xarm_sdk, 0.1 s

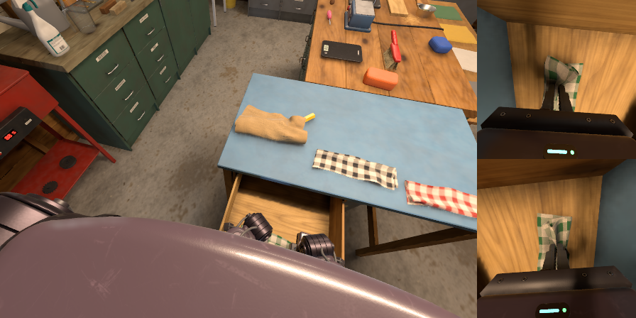R 234 -163 748, 0 0 -100, -100 1 0, 3. L 241 -2 746, -1 0 -100, 100 0 -1, 8. Base. Camera 117 18 1517, 50 14 -86, 27 -96 0
right.set_servo_cartesian([233.6, -162.6, 748.1, 179.9, 0.2, -90.5])
right.set_gripper_position(24)
left.set_servo_cartesian([241.0, -1.6, 745.9, -179.7, -0.2, 89.8])
left.set_gripper_position(63)
base.move(0.0, 0.0, 0.0)

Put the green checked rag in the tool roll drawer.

right.set_servo_cartesian([232.7, -162.2, 743.7, 179.9, 0.2, -90.5])
right.set_gripper_position(102)
left.set_servo_cartesian([240.8, -1.8, 742.7, -180.0, -0.4, 89.7])
left.set_gripper_position(179)
base.move(-0.1, 0.1, 0.0)
